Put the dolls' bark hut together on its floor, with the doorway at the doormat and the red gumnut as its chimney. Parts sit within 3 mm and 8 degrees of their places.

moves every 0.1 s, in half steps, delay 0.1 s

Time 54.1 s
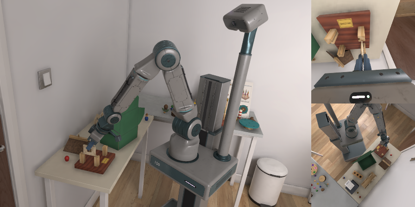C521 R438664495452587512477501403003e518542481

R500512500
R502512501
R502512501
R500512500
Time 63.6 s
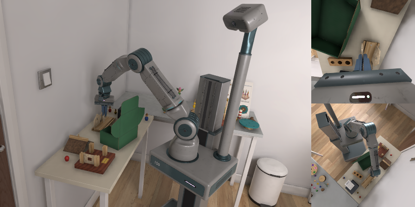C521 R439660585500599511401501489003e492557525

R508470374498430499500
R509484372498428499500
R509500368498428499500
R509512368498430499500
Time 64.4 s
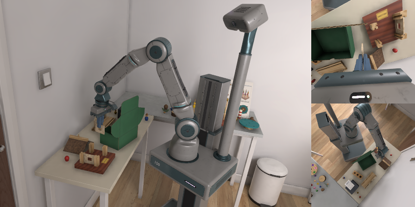C521 R443657533492600505455501411003e511542509

R507518438499472502500
R502510463499484502500
R502502485498494499500
hold
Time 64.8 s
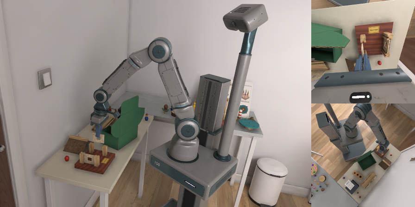C521 R444661519491600503477500403003e512541507

hold
hold
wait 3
R500502500
R498506499501500503500
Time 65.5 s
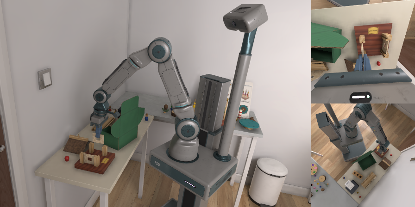C521 R444661518491600502478500403003e512541507

R498508499
R500510500
R502512501
R500512500
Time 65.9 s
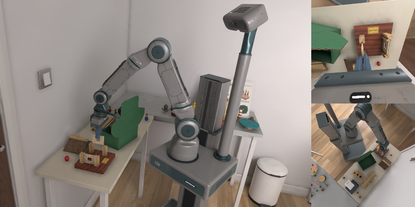C521 R444662518490599502478500403003e512542507

R501512498
R501512498
R500512500
R500512500
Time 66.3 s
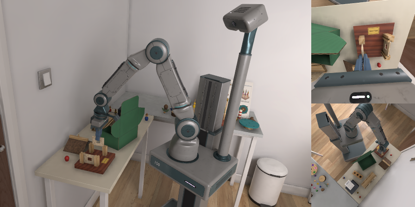C521 R444665518490600502478500403003e510543507

R500512500
R500512500
R500512500
R500512500
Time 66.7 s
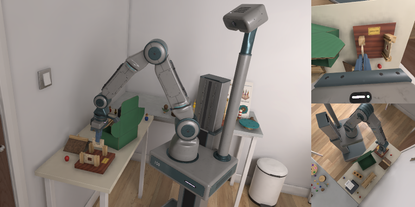C521 R444667518490599502478500403003e508544507

R500512500
R500512500
R500512500
R500512500
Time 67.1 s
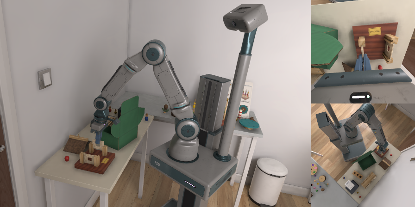C521 R444670518490599502478500403003e506545507

R500512500
R500512500
R500512500
R500512500
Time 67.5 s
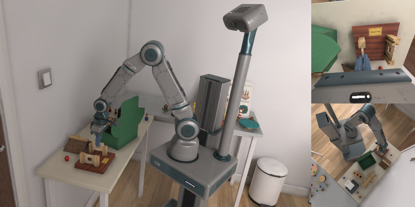C521 R444673518490599502478500403003e505546507

R500512500
R500512500
R500512500
R500512500
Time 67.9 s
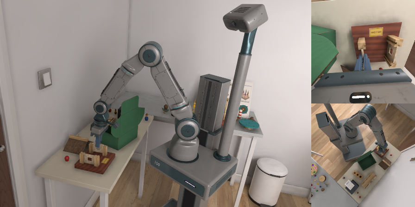C521 R444675518490599502478500403003e503547508

R500512500
R502508501
hold
R500500500
hold
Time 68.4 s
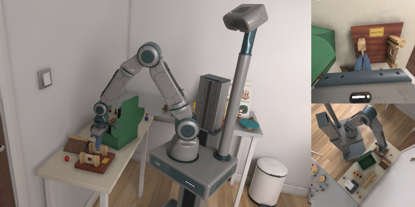C521 R444677518490599502478500403003e501548508

hold
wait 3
R500500500500500500515
hold
hold
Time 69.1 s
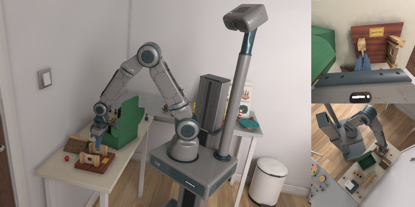C521 R444677518490599502478500403005e501548508

hold
hold
hold
R502486501
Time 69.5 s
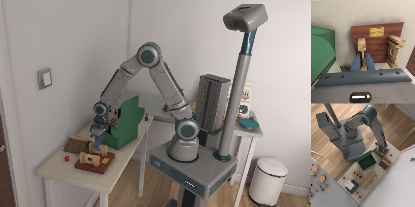C521 R444677518490600502478500403018e501548508

R501468503500502500508
R498442517501512503500
R493426537502526505500
R485424572503538511500
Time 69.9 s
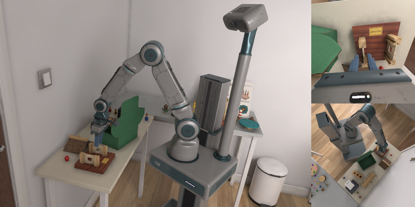C521 R444671520490599503475500403026e506545507

R482436600505544512500
R480452619505550512500
R478464627508554511500
R479476630510554510500
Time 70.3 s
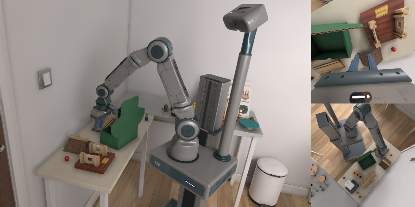C521 R441657538484598510447500415026e512542509

R479484630510554510500
R479492633513556509500
R483498634513556509500
R483504630514556508500
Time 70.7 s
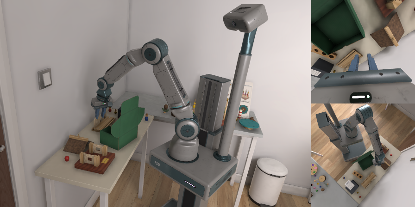C521 R437653565484596523418500442026e506545512

R485510631515556506500
R485514631516554504500
R488520630517554502500
R490524629517552502500
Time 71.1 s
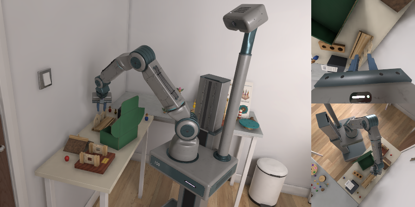C521 R433655592492592537402500478026e491556516

R491526623516548500500
R495524609512540500500
R496522589510532499500
R499514559507522499500
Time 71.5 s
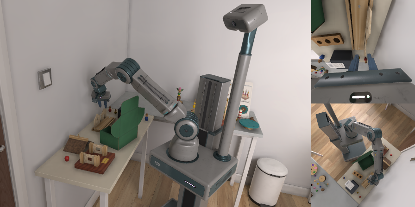C521 R432660617506588547401501512026e477573524

R498508533504512500500
R499502513
hold
hold
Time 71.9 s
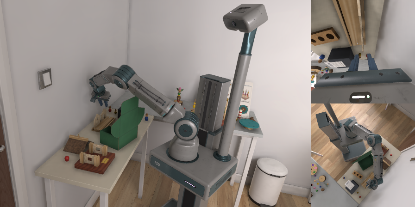C521 R432661626512586549403500523026e473581529

hold
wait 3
R500510500501500503500
R502522501
R500540500501500503500
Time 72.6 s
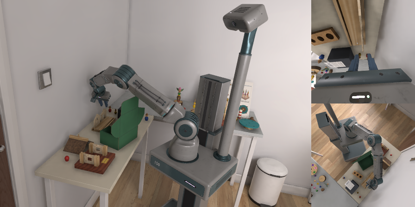C521 R432662626511586549403499523026e473581529

R498546499501500503500
R498538499
R500522500
R502510501
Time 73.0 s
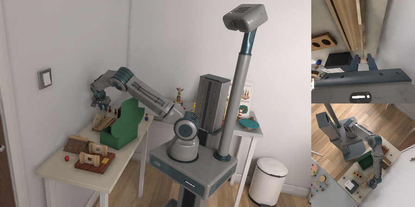C521 R431670625510586550403498523026e472585530

hold
hold
R500498500500500500474
hold
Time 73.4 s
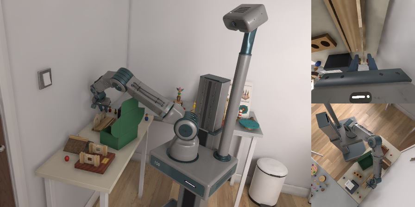C521 R432672626510586550403498523026e471585530

R500500500
hold
hold
hold
R500486500
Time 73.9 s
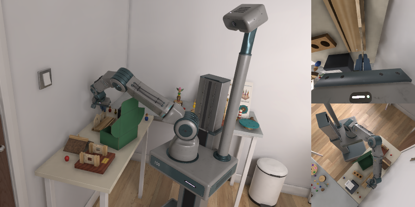C521 R431672626509586550403497523003e471585530

R500466500
R504434502
R508408502
R516386504
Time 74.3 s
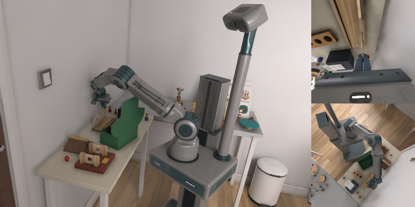C521 R432663626510586550403498523003e473582529

R522376501
R531374494
R533376482e550432480
R536384460
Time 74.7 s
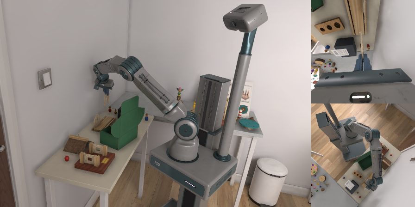C521 R437638625509586550403497523003e480570527

R537398438
R533424411
R527452389499500497500
R520482376
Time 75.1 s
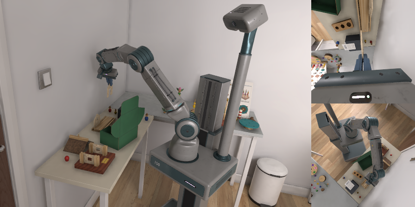C521 R444619611509586550403497522003e492555517

R514504371
R508522370
R505532370
R503538374
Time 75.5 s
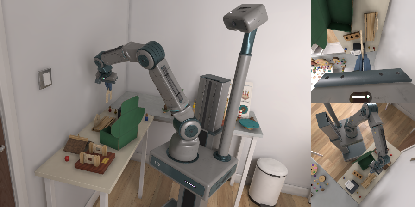C521 R446620585510586550403498522003e503547500

R502542376
R503546378
R503550378
R502552380499500497500
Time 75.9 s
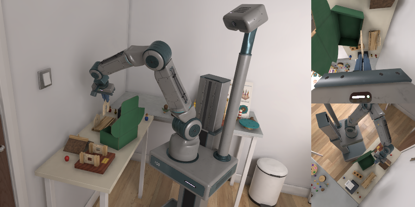C521 R447629560510586550403498522003e509545488

R502552380
R504554381
R507552380
R509552380498502499500
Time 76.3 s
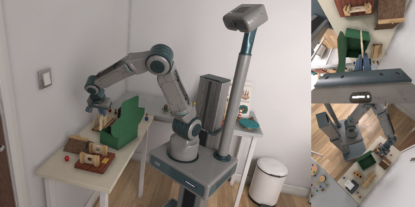C521 R448640535511586550403499522003e512546477

R510550382
R514542396
R516532413
R512520441
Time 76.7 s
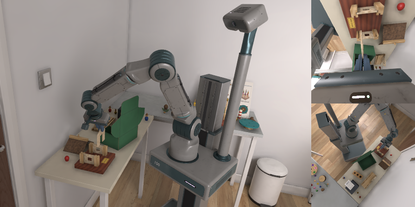C521 R450649513511586550403500523003e514550466

R508510465
R503504486
hold
hold
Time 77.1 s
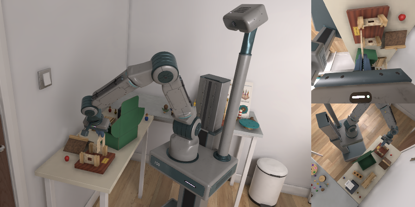C521 R451651506511586549403500523003e516551462

hold
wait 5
R500504500
R500508500
R500512500
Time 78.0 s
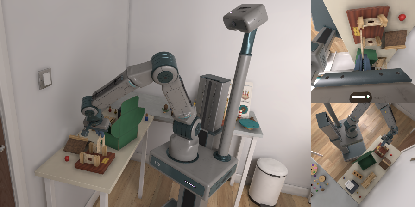C521 R451652506511586549403500523003e516551462

R498512499
R500512500
R500512500e492502502
R500512500
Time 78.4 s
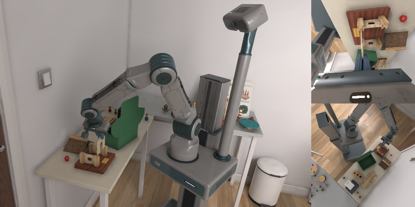C521 R451654506511586549403500523003e515552461

R500512500
R500512500
R500512500
R500512500
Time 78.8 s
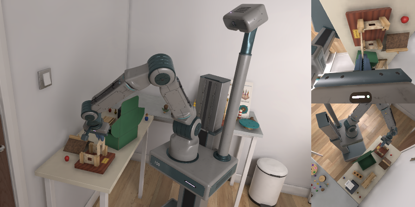C521 R451657506511586549403500523003e513553461

R500512500
R500512500
R500512500
R500512500
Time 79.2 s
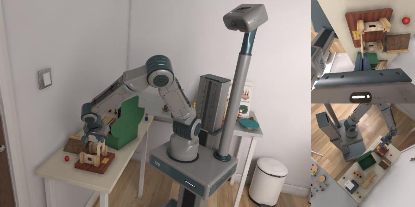C521 R451659506511586549403500523003e512554460

R500512500
R500512500
R500512500
R502512501
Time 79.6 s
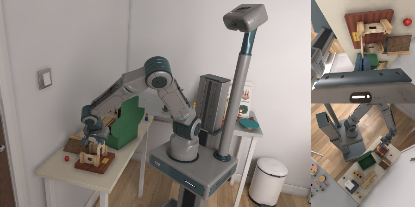C521 R451662506511586549403500523003e511555460

R502512501
R500512500
R498512499
R500510500
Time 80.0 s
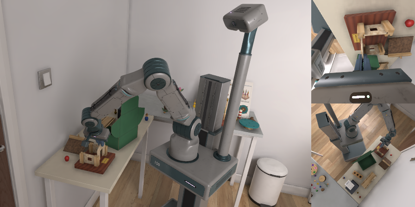C521 R451664506511586549403500523003e509556459

R500510500
R500512500
R500512500
R500508500
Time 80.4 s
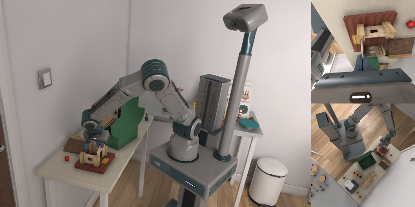C521 R451667506511586549403500523003e508558458

R500504500
hold
hold
R500500500
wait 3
R500500500500500500515
hold
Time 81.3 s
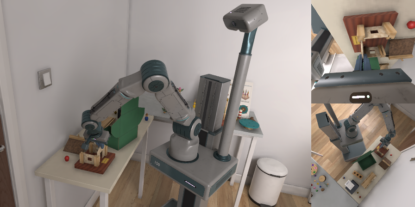C521 R451667506511586549403500523003e508558458

hold
hold
hold
hold
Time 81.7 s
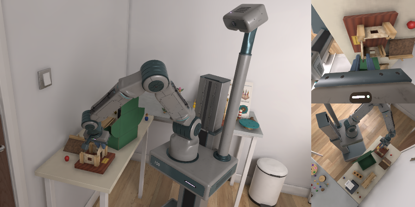C521 R451667506511586549403500523018e508558458

R500486500
R500466500500500500508
R499434506
R496408516
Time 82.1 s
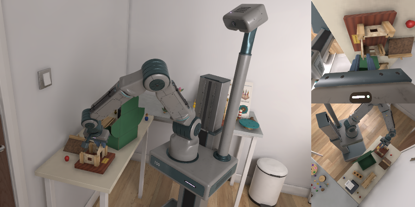C521 R451664506511586549403500523026e509557459

R486398542
R476404569
R466426598
R462448614
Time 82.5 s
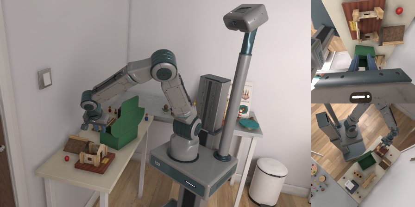C521 R449645514511586549403500523026e515549467

R461474625
R460492626
R462510627
R464520627
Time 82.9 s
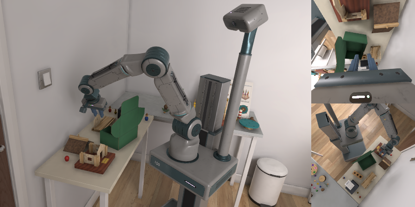C521 R441638538512586549403500523026e506549476

R467530626
R467538621
R468546620
R471552619
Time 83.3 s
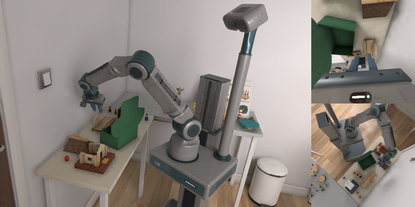C521 R434644564512586549403500523026e492557488

R471556619
R471558614
R474552600
R480544582
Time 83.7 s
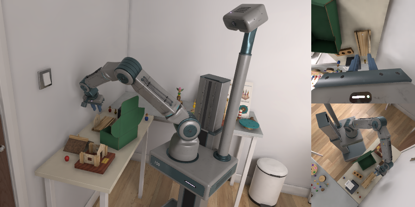C521 R428655588512586549403501523026e479568503

R486530554
R492518532
R496508511
hold
